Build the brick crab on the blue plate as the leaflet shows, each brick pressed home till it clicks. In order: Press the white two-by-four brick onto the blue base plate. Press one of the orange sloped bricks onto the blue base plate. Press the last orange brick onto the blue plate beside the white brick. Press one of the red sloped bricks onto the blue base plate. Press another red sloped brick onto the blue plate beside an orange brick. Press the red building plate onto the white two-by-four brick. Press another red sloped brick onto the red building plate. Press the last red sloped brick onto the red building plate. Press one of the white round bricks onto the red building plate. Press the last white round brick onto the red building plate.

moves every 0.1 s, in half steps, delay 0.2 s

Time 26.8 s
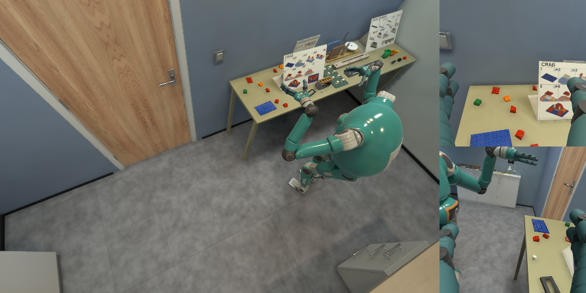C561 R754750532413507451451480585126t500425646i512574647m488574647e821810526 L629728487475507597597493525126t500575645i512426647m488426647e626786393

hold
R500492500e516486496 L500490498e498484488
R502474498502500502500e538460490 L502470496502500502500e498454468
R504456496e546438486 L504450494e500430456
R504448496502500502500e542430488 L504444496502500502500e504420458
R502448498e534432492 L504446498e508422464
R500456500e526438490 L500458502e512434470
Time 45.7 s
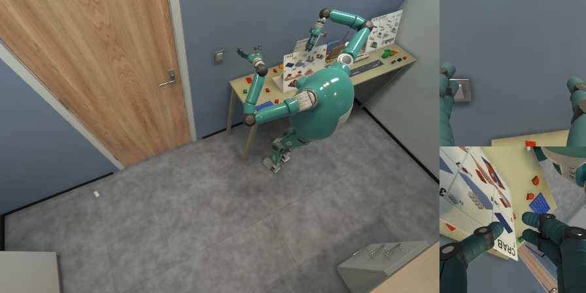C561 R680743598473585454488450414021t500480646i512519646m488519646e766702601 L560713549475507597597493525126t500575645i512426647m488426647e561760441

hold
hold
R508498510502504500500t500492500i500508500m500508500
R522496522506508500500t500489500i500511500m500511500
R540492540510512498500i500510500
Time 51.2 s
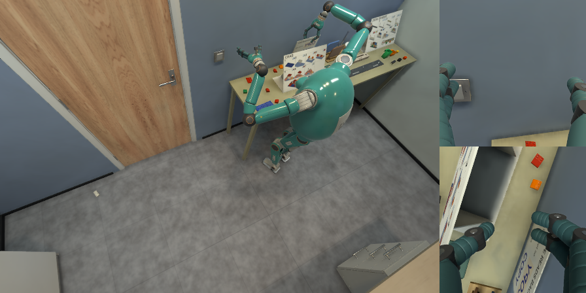C561 R693749638475595483432494573043t500469646i512530647m488530647e766704602 L560713549475507597597494525126t500575645i512426647m488426647e561760441

R478494492492520500500
R486496494496512500500
hold
hold
hold
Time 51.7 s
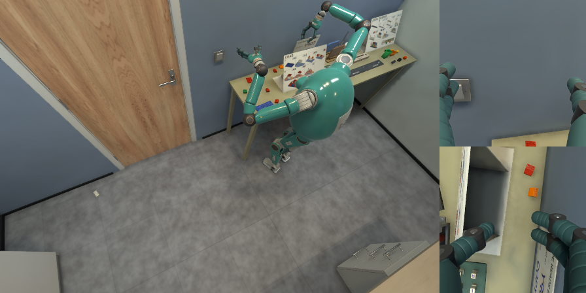C561 R688748636472594481445500583043t500469646i512530647m488530647e764704603 L560713549475507597596493525126t500575645i512426647m488426647e561760441

R510502506500506500500
R522504512502512496500
R542508522502518492500
R558510529504524490500
R572512537504532488500
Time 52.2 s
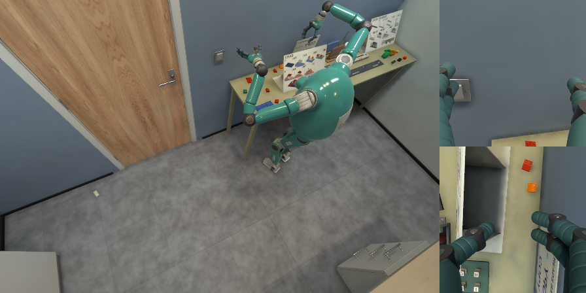C561 R692749638473595484452501587043t500469646i512530647m488530647e766704602 L560713549475507597597493525126t500575645i512426647m488426647e561760441

R578512539504534488500
R576512539506532488500
R568512533506530488500
R548508524504522492500
R530506516502514494500
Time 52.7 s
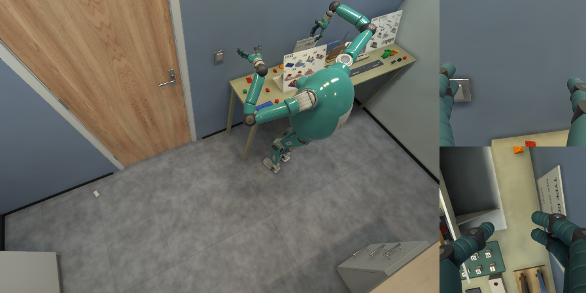C561 R712752649481598495479500598043t500469646i512530647m488530647e773705597 L560713549475507597597493525126t500575645i512426647m488426647e561760441

hold
R504500502
R500500500
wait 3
R506464494
R512426488
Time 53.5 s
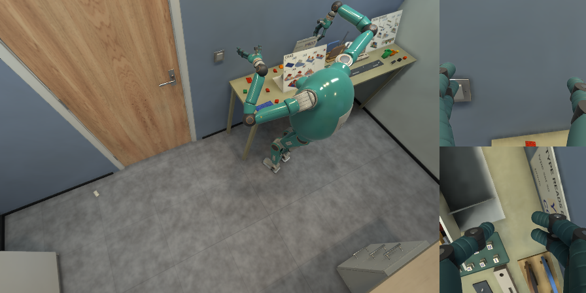C561 R716753651483598497485500599043t500469646i512530647m488530647e774705596 L560713549475507597597493525126t500575645i512426647m488426647e561760441

R516410484
R516420484
R510452490
R502484496
hold
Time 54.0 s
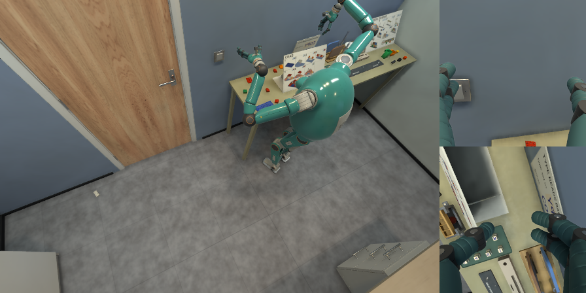C561 R720734647482598498485500599043t500469646i512530647m488530647e774704595 L560713549475507597597493525126t500575645i512426647m488426647e561760441

hold
hold
B493500500
B481500500
B468500500
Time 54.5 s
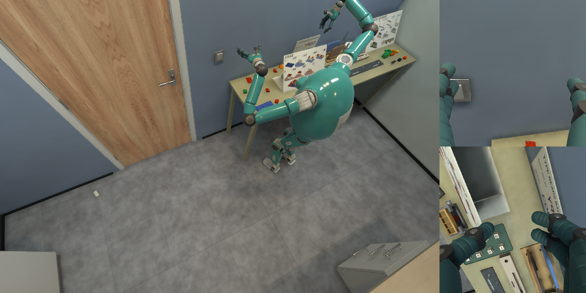C561 R720734647483598497485500599043t500469646i512530647m488530647e774704595 L560713549475507597596493525126t500575645i512426647m488426647e562760440

B457500500
B447500500
B441500499
B438500499
B437500500
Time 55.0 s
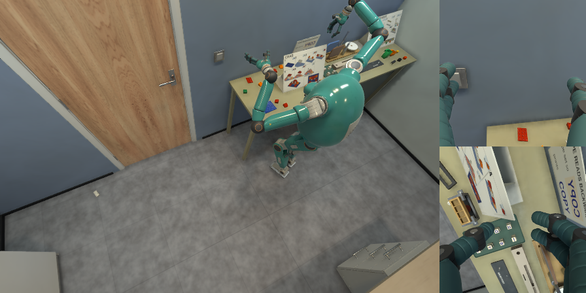C561 R737734629483598497485500599043t500469646i512530647m488530647e791704577 L577713532475507597597493525126t500575645i512426647m488426647e578760423

B439500500
B445500500
B453500500
B463500500
B475500499
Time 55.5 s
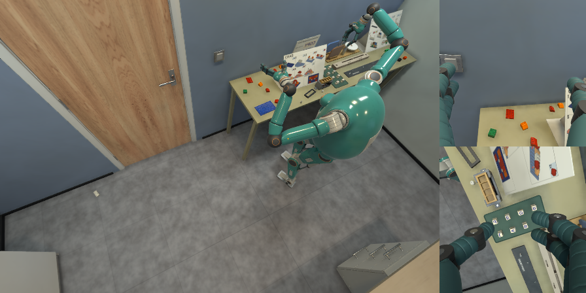C561 R759734606483598498485500599043t500469646i512530647m488530647e813704554 L599712508475507597597494525126t500575645i512426647m488426647e600760400

B488500500
hold
hold
hold
hold
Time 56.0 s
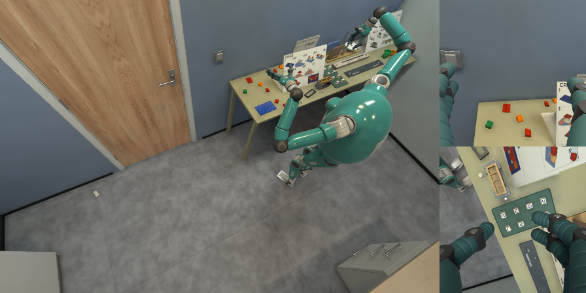C561 R763734601483598497485500599043t500469646i512530647m488530647e817704549 L603713504475507597597493525126t500575645i512426647m488426647e605760395

hold
hold
hold
hold
hold
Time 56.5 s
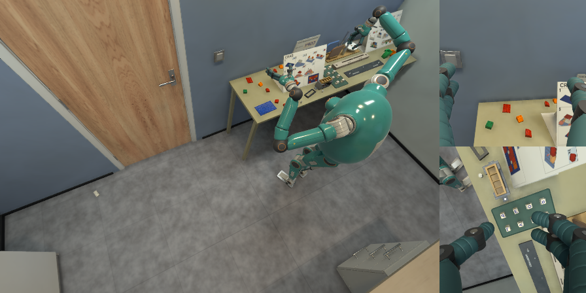C561 R763734601483598497485500599043t500469646i512530647m488530647e817704550 L603713504475507597597493525126t500575645i512426647m488426647e604760395

L490500498496500498500t500498500i500502500m500502500
L476504496490498496500t500490500i500510500m500510500
L464508490484496494500t500488500i500512500m500512500
L458516482478494492500t500489500i500511500m500511500
L460524468474492488500t500495500i500499500m500499500
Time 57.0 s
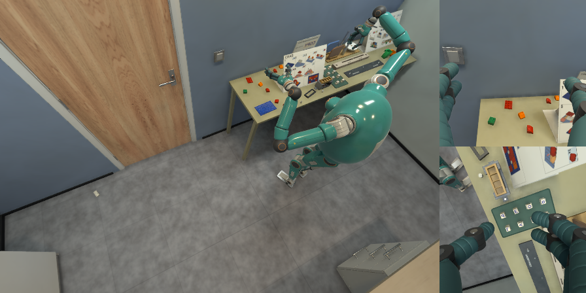C561 R763734601483598497485500599043t500469646i512530647m488530647e817704549 L599714503474514596596492527115t500567646i512435647m488435647e604756393

L466534458472490486500t500494502i500505501m500505501
L474544450470488484500t500503500i500503500m500503500
L482548446468488484500t500500499i500503499m500503499
L489550442468488486500t500499498i500502499m500502499
L495554440470486486500t500492501i500505501m500505501
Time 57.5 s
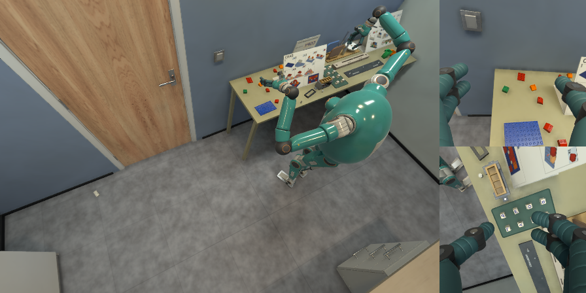C561 R763734601483598497485500599043t500469646i512530647m488530647e817704549 L591724491470542585592489538104t500562646i512441647m488441647e604747384

L497556438470486484500t500479501i500516501m500516501
L499558438470486484500t500498500i500503500m500503500
L499558438468486486500t500505499i500496499m500496499e512486470
L501558436468486486500e512490474
L501558436470486486500
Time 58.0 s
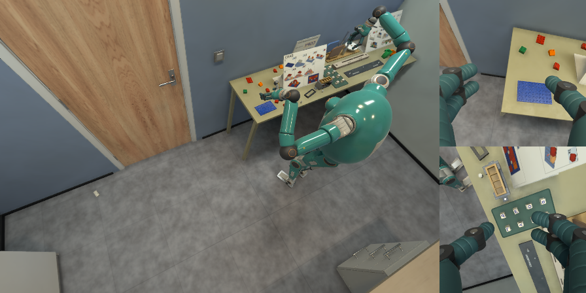C561 R763734601483598497485500599043t500469646i512530647m488530647e817704549 L590740474468568566585490552089t500554646i512447647m488447647e608742374

L499558438470486486500
L497556438468488484500
L495554438468488486500
L494548446472490488500
L492540454476492488500
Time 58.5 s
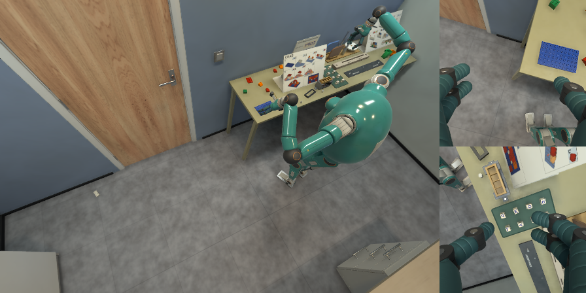C561 R763734601483598497485500599043t500469646i512530647m488530647e817704549 L591756457472587540576495564099t500559646i512442647m488442647e611739367

L492528466482494490500
L494516480488496494500
L498508490494498498500
hold
L500500500
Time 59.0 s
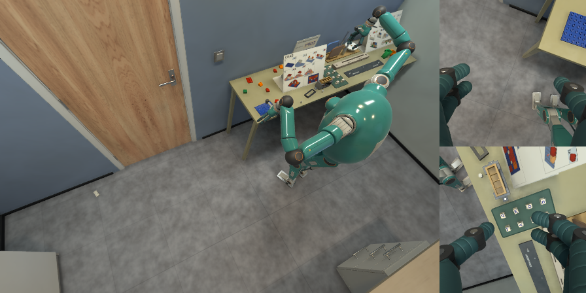C561 R763734601483598497485500599043t500469646i512530647m488530647e817704549 L589763448477594525573500568099t500559646i512442647m488442647e612737366

hold
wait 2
R486502466500498498500
R471504430502496496500
R465504414502494494500
R465504416500494494500
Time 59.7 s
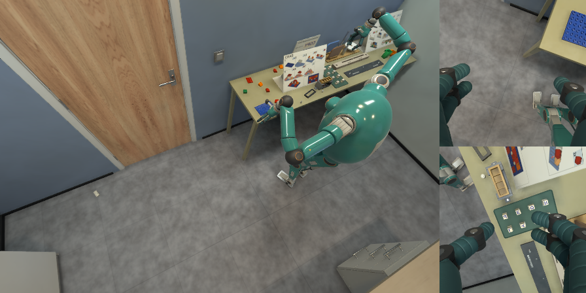C561 R760734594485599498484500599043t500469646i512530647m488530647e819704547 L589763448477594525573500568099t500559646i512442647m488442647e612737366

R465506418500494494500
R465506418500494496500
R465506418500494496500
R467504422500496496500
R480502452
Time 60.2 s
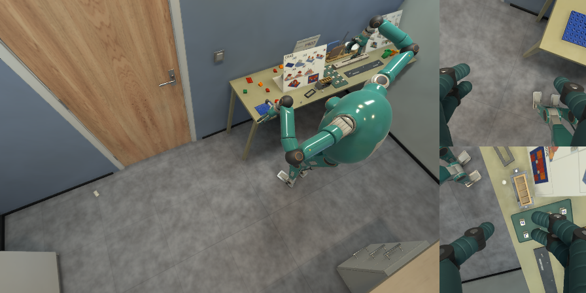C561 R751736571490599498478499598043t500469646i512530647m488530647e821703545 L589763448477594525573500568099t500559646i512442647m488442647e612737366

R494502484498498498500
hold
hold
hold
hold
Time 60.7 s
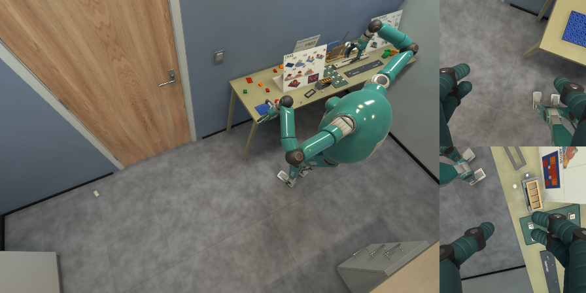C561 R749736565492600498477500597043t500469646i512530647m488530647e820703546 L589763448477594525573500568099t500559646i512442647m488442647e612737366

B503500500
B512500500
B525499500
R494502506500500500500 B538498500
B549498499
B557498499
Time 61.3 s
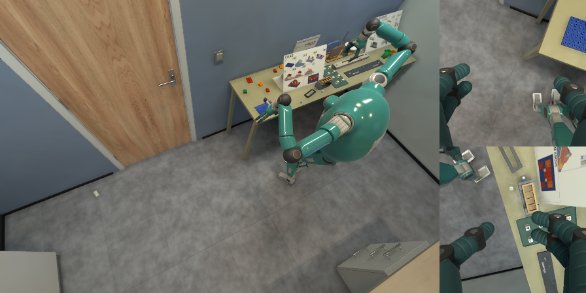C561 R743736572492600498477500597043t500469646i512530647m488530647e814703553 L583763455476594526573500568099t500559646i512442647m488442647e606737373

B561498499
B563498500
B562498500
B558498499
B551498499
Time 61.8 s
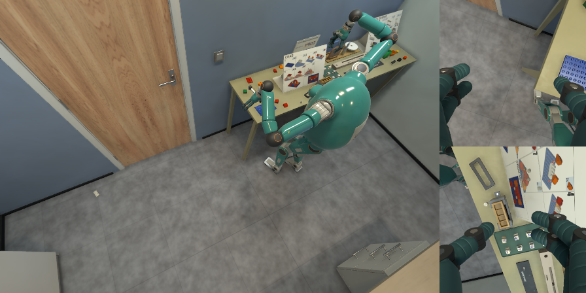C561 R721736597492600498477500597043t500469646i512530647m488530647e793703578 L561763481477594525573500568099t500559646i512442647m488442647e584737398

B541498500
B530499500
B517500500
hold
hold
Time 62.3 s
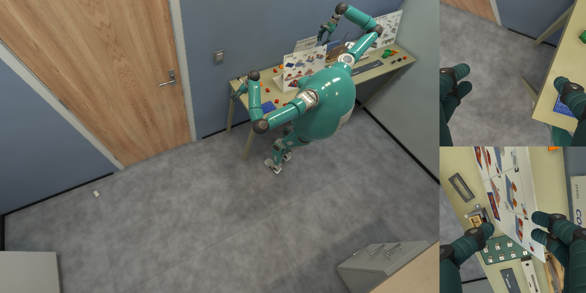C561 R707737613492600498477500597043t500469646i512530647m488530647e780703593 L547763497477594525573500568099t500559646i512442647m488442647e570737413

hold
hold
hold
hold
hold
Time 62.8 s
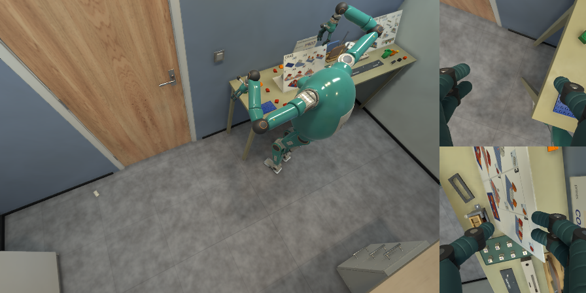C561 R708736612492600498477500597043t500469646i512530647m488530647e780703592 L548763496477594525573500568099t500559646i512442647m488442647e571737413

hold
hold
hold
R490506506
R478512510500500502500
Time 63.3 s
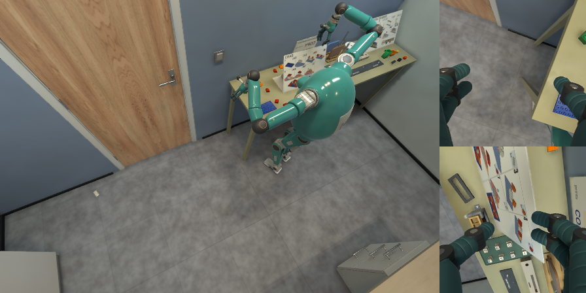C561 R708736612492600498477500597043t500469646i512530647m488530647e780703593 L548763496477594525573500568099t500559646i512442647m488442647e571737413

R462520520
R448528530500500504500
R432532541500500502500
R422532547
R416532549
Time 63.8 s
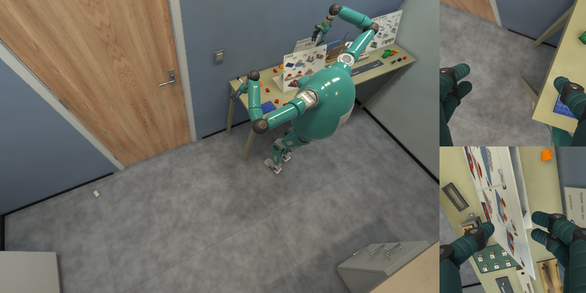C561 R696742619490599498477500597043t500469646i512530647m488530647e771703600 L548763496477594525573500568099t500559646i512442647m488442647e571737413

R416534547500500498500
R428538537
R442540524e448506526
R460532516
R474520510
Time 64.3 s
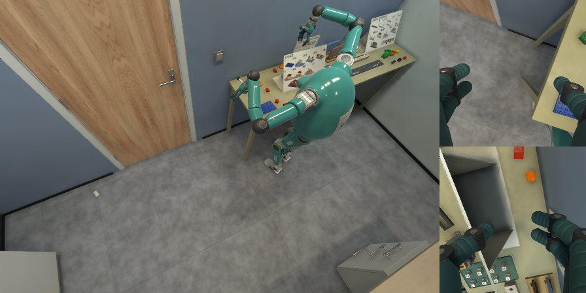C561 R676752629492600497477501597043t500469646i512530647m488530647e752705612 L548763496477594525573500568099t500559646i512442647m488442647e571737413

R490514504502498500500
hold
R500500500
R500498500
hold
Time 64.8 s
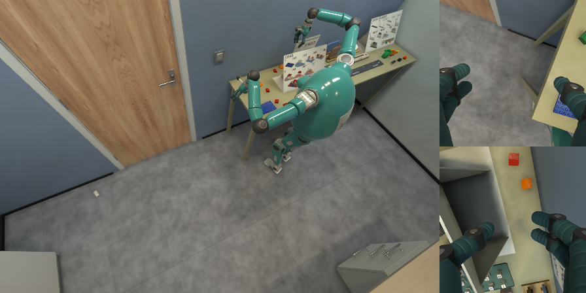C561 R673755630491600498476500597043t500469646i512530647m488530647e749705613 L548763496477594525573500568099t500559646i512442647m488442647e571737413

hold
L496532498498488494500t500508500i500492500m500492500
L492564496496476486500t500516500i500484500m500484500
L490576496496472484500
L492576498496474484500i500491500m500491500
L492576498494472484500
L492574496494472484500t500501500
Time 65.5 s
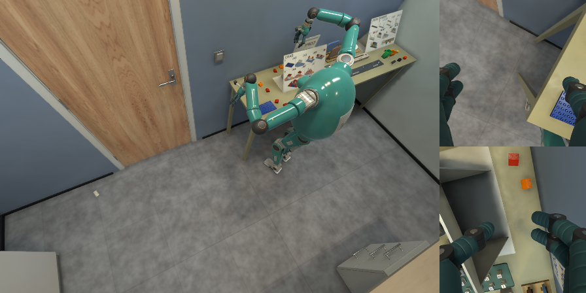C561 R673755631491600498476500597043t500469646i512530647m488530647e749705613 L546776495482596519561495579126t500574646i512427647m488427647e571742414

L490574496496472484500
L490576496496472484500
L492576496496474484500
L492576496494474484500
L492576496494472484500e504548518
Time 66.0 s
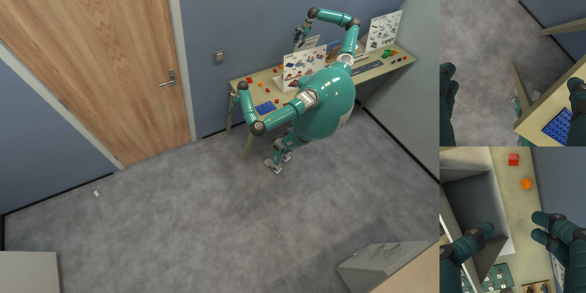C561 R673755630491600498476500597043t500469646i512530647m488530647e749705613 L544797494494599512537491593126t500575646i512426647m488426647e570751417

L490574498496472486500
L490576496496472486500
L490574496494474484500
L492576496494474484500
L492574496496472486500
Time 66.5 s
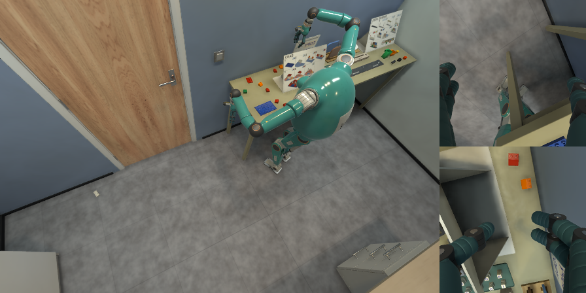C561 R673755630491600498476500597043t500469646i512530647m488530647e749705613 L542817492507600507510492599126t500575646i512426647m488426647e571763423

L492576496496472486500
L490576496494472484500
L490574496494474484500
L492570496496476486500
L496544496498484492500
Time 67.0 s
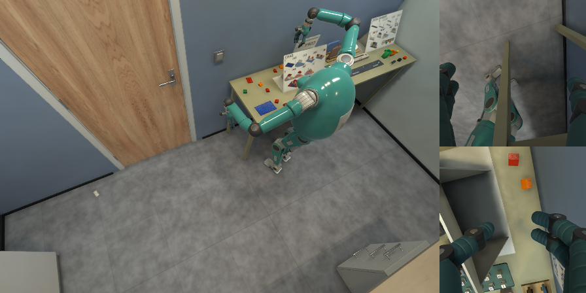C561 R673755630491600498476500597043t500469646i512530647m488530647e749705613 L539838491521598506483498599126t500575646i512426647m488426647e573773431

L498514498
hold
hold
L514484474e510496468
L528470446e517486434
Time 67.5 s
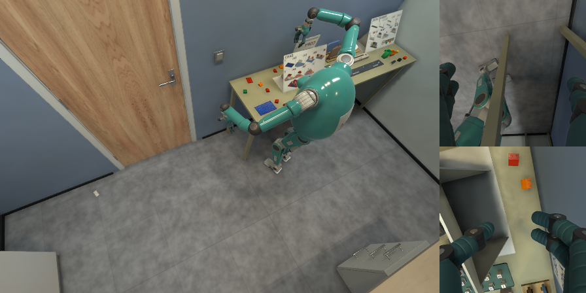C561 R673755630491600498476500597043t500469646i512530647m488530647e749705613 L538846490525597507474500596126t500575646i512426647m488426647e573775433

L533464434
L533464436
L531462436
L531464436500498498500
L533464436
